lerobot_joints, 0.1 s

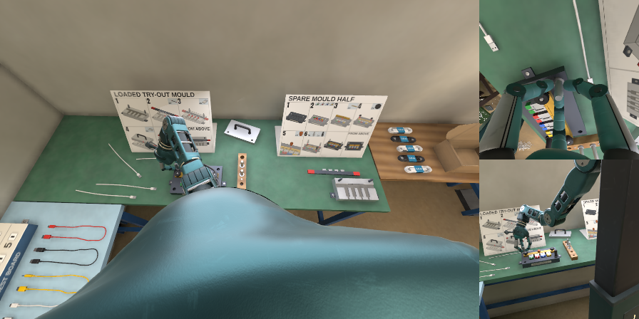R joints -14 34 58 39 -99 83, 518 175 60, -1 -1 -100, 42 -91 0, 19, tips 0 -19 152, 15 9 152, -14 8 152. Torso joints 795. Base. Camera 92 -15 820, 45 -11 -89, -24 -97 0
{"j1.pos": -13.5, "j2.pos": 34.2, "j3.pos": 57.9, "j4.pos": 39.4, "j5.pos": -99.4, "j6.pos": 83.4, "grip.pos": 13, "thumb_x.pos": 0.0, "thumb_y.pos": -19.3, "thumb_z.pos": 151.5, "index_x.pos": 14.8, "index_y.pos": 8.6, "index_z.pos": 151.5, "middle_x.pos": -14.0, "middle_y.pos": 8.1, "middle_z.pos": 151.9, "t1.pos": 795.0, "forward.pos": 0.0, "left.pos": 0.0, "turn_left.pos": 0.0}

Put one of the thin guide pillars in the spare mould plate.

{"j1.pos": -13.5, "j2.pos": 33.9, "j3.pos": 61.7, "j4.pos": 39.9, "j5.pos": -102.1, "j6.pos": 85.7, "grip.pos": 19, "thumb_x.pos": 0.0, "thumb_y.pos": -22.4, "thumb_z.pos": 151.7, "index_x.pos": 18.5, "index_y.pos": 10.7, "index_z.pos": 151.8, "middle_x.pos": -20.1, "middle_y.pos": 11.5, "middle_z.pos": 151.6, "t1.pos": 795.1, "forward.pos": 0.0, "left.pos": 0.0, "turn_left.pos": 0.0}
